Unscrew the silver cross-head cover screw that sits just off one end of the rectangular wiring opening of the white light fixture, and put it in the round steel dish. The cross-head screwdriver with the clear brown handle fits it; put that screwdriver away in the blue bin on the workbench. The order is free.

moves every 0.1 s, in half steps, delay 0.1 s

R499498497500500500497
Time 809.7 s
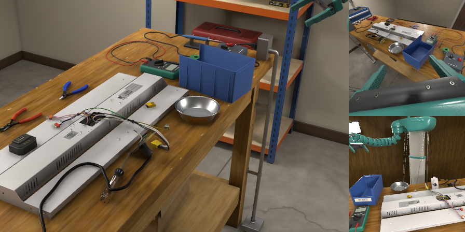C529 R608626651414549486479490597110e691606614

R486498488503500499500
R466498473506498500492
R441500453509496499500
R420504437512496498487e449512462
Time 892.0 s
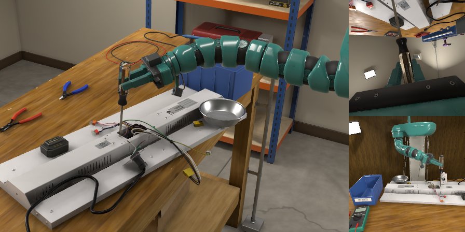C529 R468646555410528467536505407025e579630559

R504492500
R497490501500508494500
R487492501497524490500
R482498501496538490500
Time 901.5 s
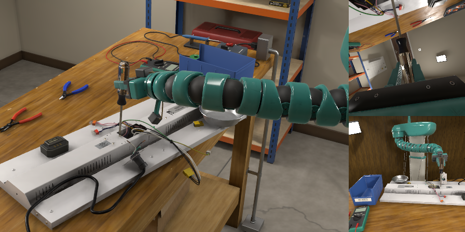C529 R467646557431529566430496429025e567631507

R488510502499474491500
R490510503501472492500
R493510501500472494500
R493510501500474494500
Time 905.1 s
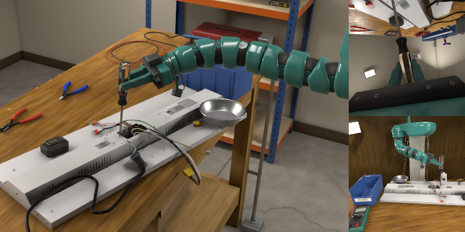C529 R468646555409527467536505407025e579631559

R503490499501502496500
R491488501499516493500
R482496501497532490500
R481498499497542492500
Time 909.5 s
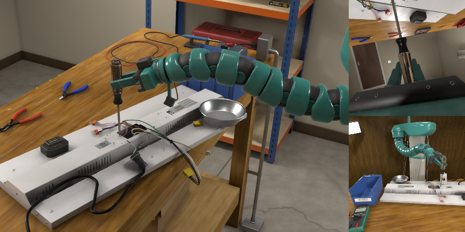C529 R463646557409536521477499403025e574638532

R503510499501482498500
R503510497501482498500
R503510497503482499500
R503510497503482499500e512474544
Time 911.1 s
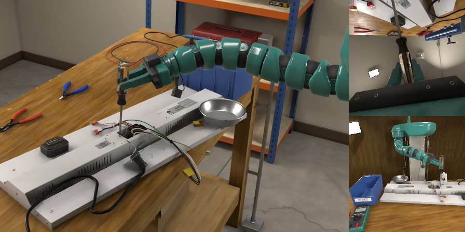C529 R467646555409527470532504405025e579632557

hold
R501510498503498497500
hold
hold
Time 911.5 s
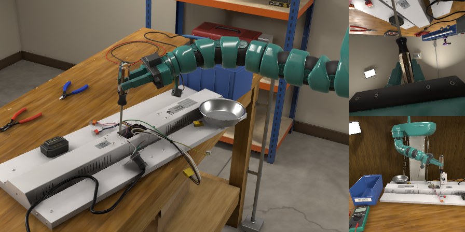C529 R467646555410526467536505407025e579630558

hold
R506508500
R510504502
R507496503
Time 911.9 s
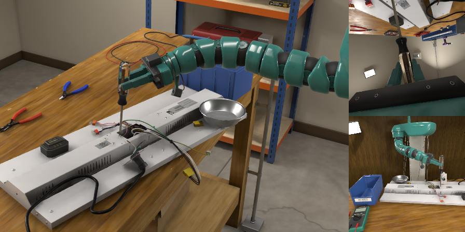C529 R468646555409526467536505407025e579631559

R502490501501502496500
R491490501499516493500
R481496499496532490500
R479496498496542490500e488526439
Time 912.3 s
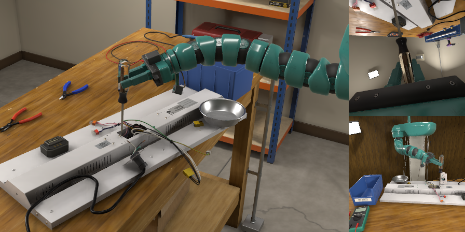C529 R467646556409531474529503404025e579631558

R484494502497548492500e483534424
R489496506499550493500
R493500506500552496500
R498496506501558498500e478512400
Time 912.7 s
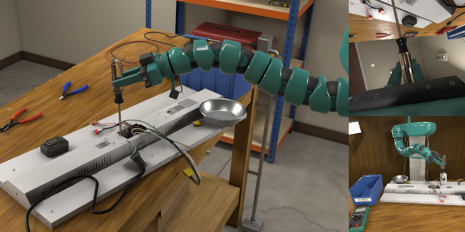C529 R463645556407537504496500400025e576636544

R504498501502562501500
R509494499502562505500e478496394
R517494500503562510500e476490400
R522494500502560512500e476470404
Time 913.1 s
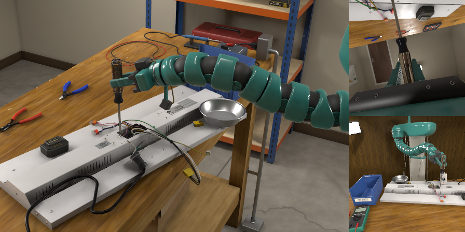C529 R464645558417535542455500411025e571637523

R524496495502552512500
R524494495502542512500
R519496497501524509500
R511496500
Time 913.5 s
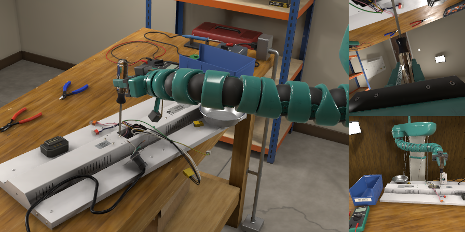C529 R467645557432528568428496430025e567630506

R504496500499502502500
hold
hold
hold
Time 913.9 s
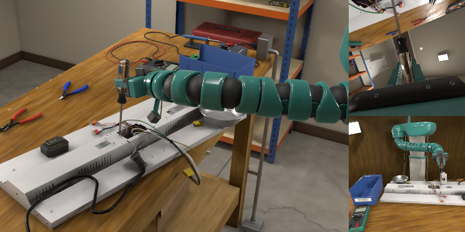C529 R468645557433528569427495432025e566628505

R503500497
R503504497
R503508499
R503512499
R500510500499494497500
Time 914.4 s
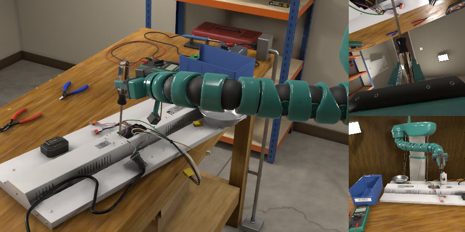C529 R468646557433528569427495432025e566629505

R496510500500488494500
R491510501499480491500
R491510501499476491500
R491510501499474491500
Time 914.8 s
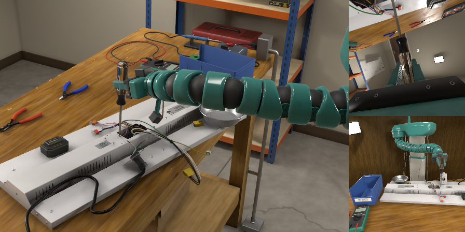C529 R467646557429530564433497426025e567632507

R491510501501472492500
R491510501501472492500
R493510501500474494500
R495510502500476494500
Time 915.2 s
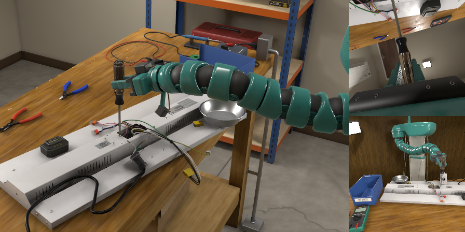C529 R464646557419534548448499414025e570637516

R495510502501476496500
R497508501501478496500
R499508502501480496500
R498510499501480496500
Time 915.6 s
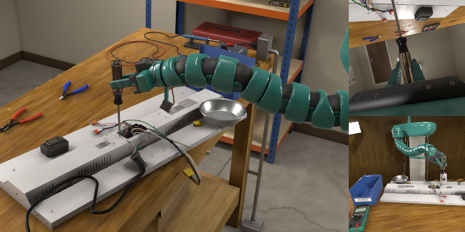C529 R463646557413536534463500407025e572638525

R500510500501480496500
R500510500501482498500
R500510500501482498500
R501510498501482498500
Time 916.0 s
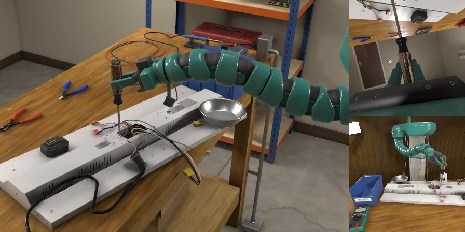C529 R463646557409536522476499403025e574638533

R503510497501482498500
R503510497501482498500
R503510497503482499500
R503510497503482497500
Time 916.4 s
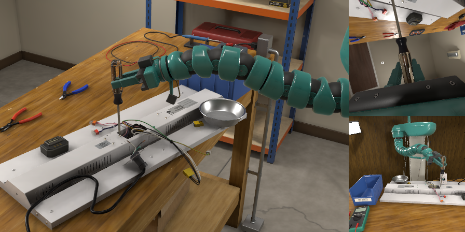C529 R463646557407535511488499401025e576636540

R503510497503482497500
R506510496501480498500
R508510497501480498500
R508510497503482499500
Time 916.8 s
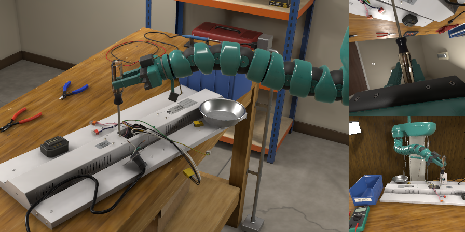C529 R463646556406533499501500400025e578632548

R509510495503482499500
R509510495504478500500
R509510493504476500500
R511510494504476501500
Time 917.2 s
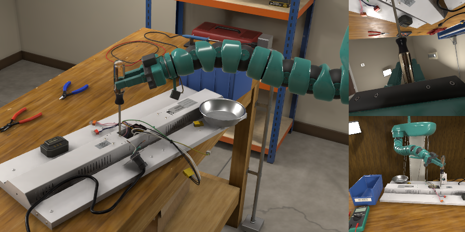C529 R465646556406531486515501401025e579633553

R514510493506474502500
R514512493506476502500
R510510496506482502500
R506510496504490500500
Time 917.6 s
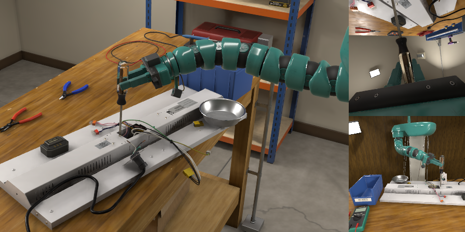C529 R467646555408527471532503405025e579632558

hold
hold
hold
R504508500
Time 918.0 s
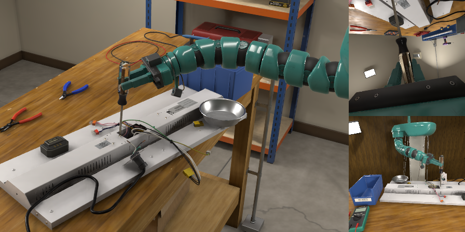C529 R468646555409526467536505407025e579631559

R508504501
R507496503
R504490501501502496500
R491490501499516493500
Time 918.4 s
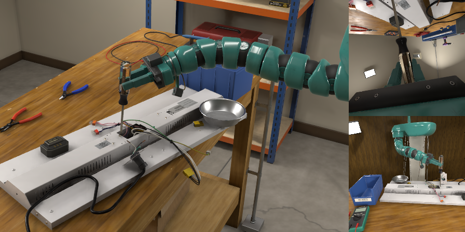C529 R468646555410527467536505407025e580632559

R481496499496532490500
R479494498496542490500
R484494502497546492500
R488496504499550493500
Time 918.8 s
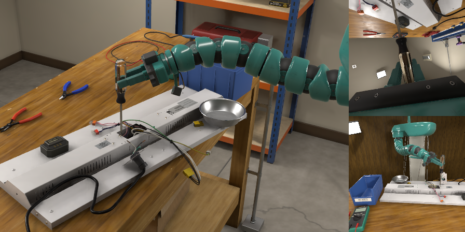C529 R465645556407533484518501402025e578633552

R492500503500554496500
R499496504501558498500e479512403
R503498503500562500500
R510496502500560504500e478496400
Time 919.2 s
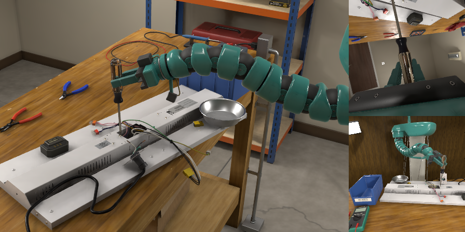C529 R463645557409537518480500402025e574638534

R516494498503560508500e478488400
R520494497504558510500e476474404
R523494496502552512500
R524496495501542513500
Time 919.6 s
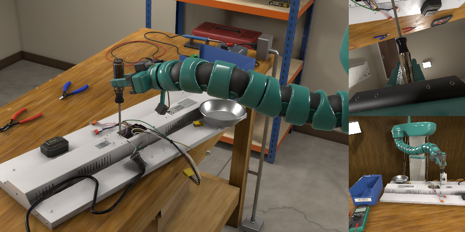C529 R465645558423533555442499418025e569635514

R519496495501526509500
hold
hold
hold
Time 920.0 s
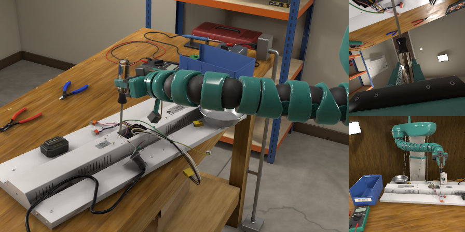C529 R468645557434528569427496432025e566629505

hold
R501500496
R501504496501500503500
R501508498
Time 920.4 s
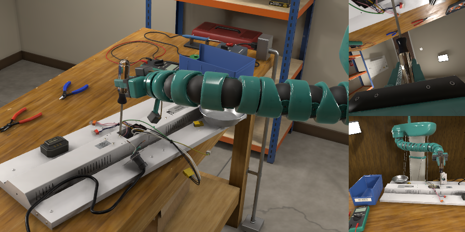C529 R468645557433528569427496432025e566628505

R503512499500500500500
R500510500499494497500
R496510500499488493500
R491510501499480491500
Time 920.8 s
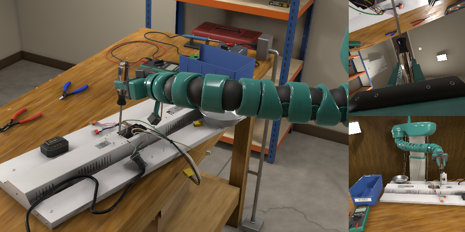C529 R467646557431528567429496430025e566630505

R491510501499476491500
R491510501499474491500
R490510503501474492500
R493510501501472492500
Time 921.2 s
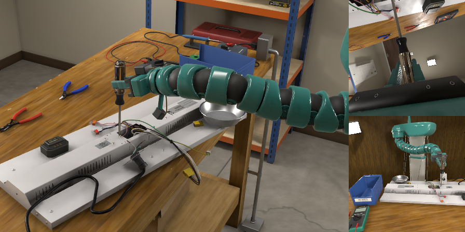C529 R465646557423532555442498419025e569635511

R495510502500472494500
R495510502500474494500
R496510500502476494500
R497508501501478496500
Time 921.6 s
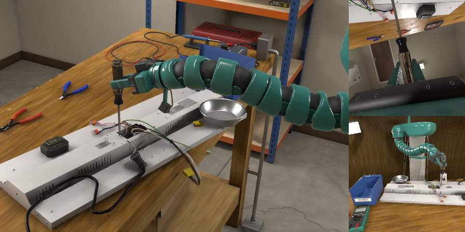C529 R464646557415535539458499409025e571638521

R499508502501480496500
R500510500501480496500
R500510500501482496500
R500510500501482498500
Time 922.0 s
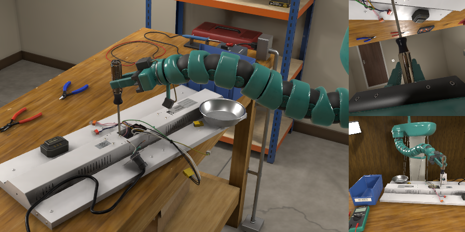C529 R463646557410536526471500404025e573638529

R501510498501482498500
R501510498501482498500
R501510498501482496500
R503510499501482498500
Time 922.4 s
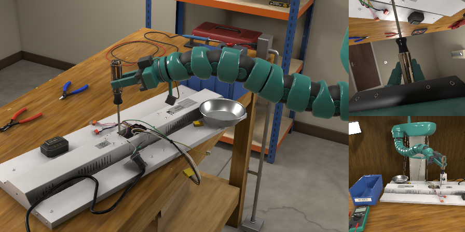C529 R463646557408536515483499401025e575637536

R503510497503482499500
R503510497503482499500e507488535
R505510498503482497500
R506510496503480499500
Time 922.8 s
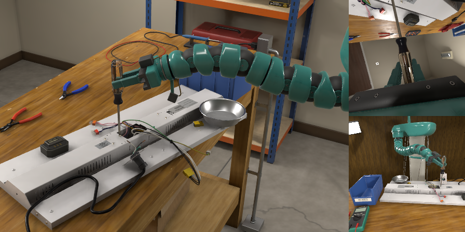C529 R463646557406534503496499400025e577635544

R508510497503480499500
R508510497503482499500
R508510497503480499500
R509510495504478500500
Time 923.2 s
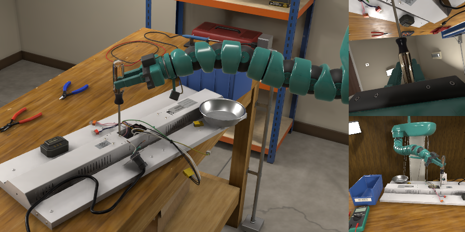C529 R464646556406532491509499400025e579633550

R511510494504478501500
R511510494506476502500
R512510492506474502500
R511512494506478502500
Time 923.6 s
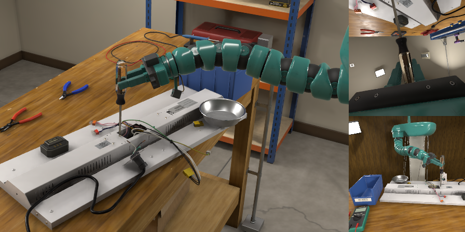C529 R466646555407528476526502403025e579634555

R510510496506482502500
hold
R503510497
hold
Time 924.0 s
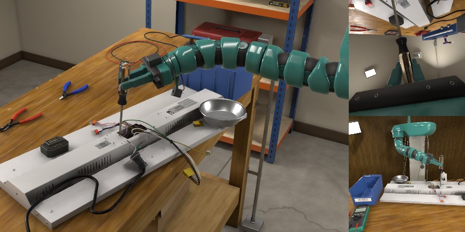C529 R468646555409526467535504406025e579631559

hold
hold
R506508500
R510504502
R507496503
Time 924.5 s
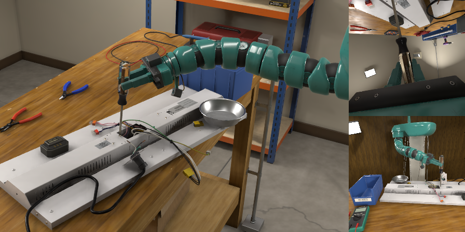C529 R468646555409526467535505406025e579632559

R501490503501502496500
R489488500499516493500
R481496499496532490500
R479496498497542490500
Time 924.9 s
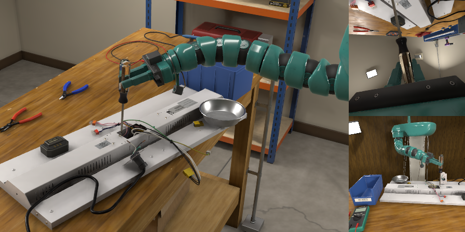C529 R467645556409529471531504405025e579632558

R484496502497548490500
R488496504499550493500
R491500505498554495500
R498498506501560498500e477512396
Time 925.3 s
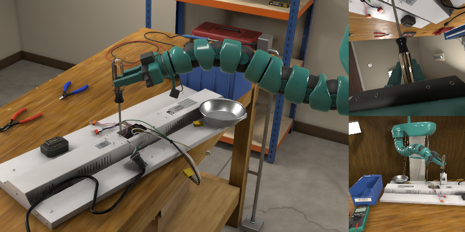C529 R463645556407536500500500400025e576636543

R504496501502562501500
R511496500502560505500e477496398
R518494499503560510500e477490402
R522494500502558512500e477472407
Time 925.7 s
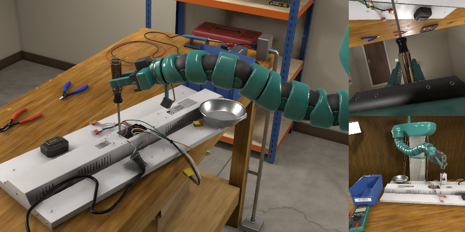C529 R463645558415536538459500409025e571637523

R523496496502552512500e477458417
R524498495502542512500e481452441
R517496496501524509500e489466468
hold
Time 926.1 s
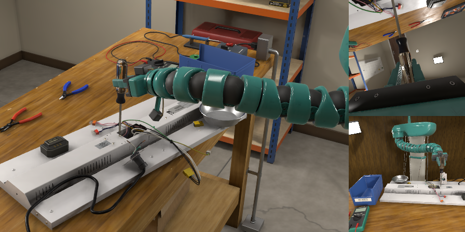C529 R467645557431529567430497429025e567630507

R505496498
hold
hold
hold
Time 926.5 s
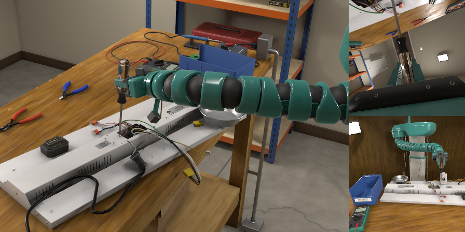C529 R468645557433528569427495432025e566629505

R503500499
R502504501
R502510501
R503512499
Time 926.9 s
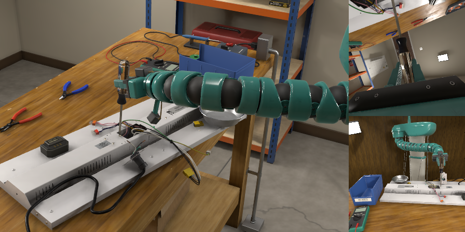C529 R468646557433528569427495432025e566629505

R501510498499494497500
R496510499498488495500
R492510499499482491500
R489510500500476489500
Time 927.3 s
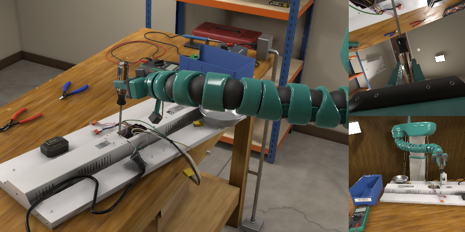C529 R467646557430529565431496427025e567632506

R490510503499472491500e513524533
R492510503499472491500e513520538
R493510501501474492500e510520545
R493510501501474492500
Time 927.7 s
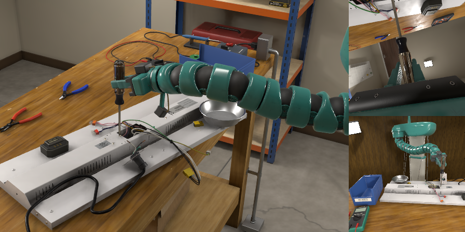C529 R465646557420533551446499416025e569636513

R495510502500474494500
R497510501501476496500
R497508501501478496500
R497508501501480496500
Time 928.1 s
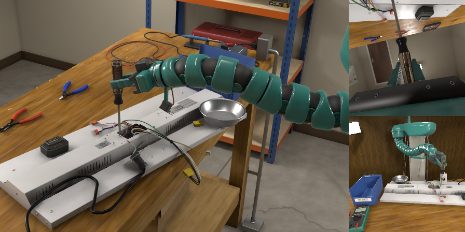C529 R463646557414535536462500408025e571638523

R499510502501480496500
R500510500501482498500
R502510501501482498500
R501510498501482498500
